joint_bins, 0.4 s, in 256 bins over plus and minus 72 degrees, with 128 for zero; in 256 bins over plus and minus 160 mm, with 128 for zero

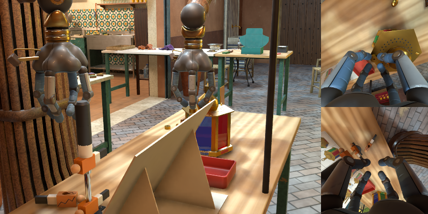R joints 89 89 -118 133 69 -71 -56, 416 -427 238, 0 0 -100, -25 97 0, 40, tips 0 -30 179, 29 0 179, 0 29 179, -30 0 179. L joints 20 85 -114 99 80 -68 10, 607 -9 190, 0 0 -100, -30 95 0, 31, tips 0 25 178, 25 0 179, 0 -26 179, -25 0 179. Torso joints 521. Base. Camera 1033 -1124 474, -43 87 -24, 90 44 -2

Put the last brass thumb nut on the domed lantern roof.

128 128 128 128 128 128 128 52 128 128 128 128 128 128 128 128 128 128 128 128 129 131 127 144 124 127 143 56 128 133 128 133 128 128 128 123 127 123 128 128 128 128 128 128
